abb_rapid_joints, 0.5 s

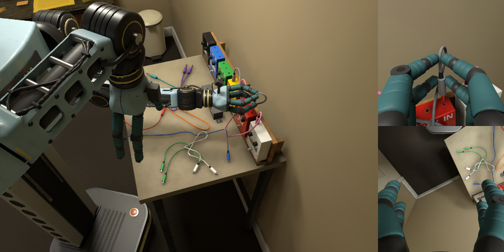R joints 123 21 -92 92 121 -98 -18, 411 -32 445, 0 0 -100, 0 100 0, 112, tips 19 -66 131, 19 66 131, -19 66 131, -19 -66 131. L joints 3 8 3 93 -53 -7 146, 635 328 208, 99 15 5, 15 -98 -9, 1, tips 19 7 132, 19 -10 132, -19 -11 130, -19 12 130. Torso joints 757. Base. Camera 604 -349 888, -17 60 -78, 97 23 -4
T_ROB_R: MoveAbsJ [122.9,21.2,-92.4,91.9,121.0,-98.3,-17.7], vmax, fine, tool0;
T_ROB_R: g_MoveTo 111.7;
T_ROB_R: Set_thumb [18.6,-65.9,131.2];
T_ROB_R: Set_index [18.6,65.7,131.2];
T_ROB_R: Set_middle [-18.6,65.7,131.2];
T_ROB_R: Set_ring [-18.6,-65.7,131.2];
T_ROB_L: MoveAbsJ [2.5,8.3,3.1,92.9,-53.1,-6.6,145.6], vmax, fine, tool0;
T_ROB_L: g_MoveTo 0.9;
T_ROB_L: Set_thumb [19.0,6.8,132.4];
T_ROB_L: Set_index [18.6,-10.3,132.2];
T_ROB_L: Set_middle [-18.6,-10.6,129.9];
T_ROB_L: Set_ring [-18.6,12.4,130.4];
Set_torso [757.1];
Set_base [0.0,0.0,0.0];

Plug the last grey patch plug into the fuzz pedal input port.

T_ROB_R: MoveAbsJ [122.8,21.0,-92.5,91.6,121.0,-98.3,-17.8], vmax, fine, tool0;
T_ROB_L: MoveAbsJ [3.8,1.2,9.1,88.3,-57.5,0.8,143.0], vmax, fine, tool0;
T_ROB_L: g_MoveTo 0.0;
T_ROB_L: Set_thumb [18.5,-23.7,112.0];
T_ROB_L: Set_index [18.6,31.2,100.7];
T_ROB_L: Set_middle [-18.6,25.4,104.9];
T_ROB_L: Set_ring [-18.6,-25.1,104.4];
Set_base [0.0,-0.1,0.0];
